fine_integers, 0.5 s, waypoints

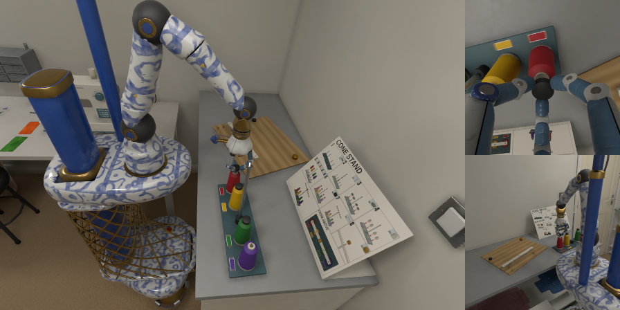R 405 -58 1005, 0 1 -100, 65 76 1, 24, tips 0 -19 146, 17 10 146, -18 10 146. Base. Camera 274 -671 1603, 13 74 -66, 99 -10 9
40492,-5807,100487,-10778,-29468,-108,2358,0,-1908,14587,1724,962,14595,-1806,979,14598,0,0,0

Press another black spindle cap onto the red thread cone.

40397,-5867,100036,-10801,-29474,-54,870,0,-1410,14391,1073,576,14294,-1060,599,14284,0,2,-1
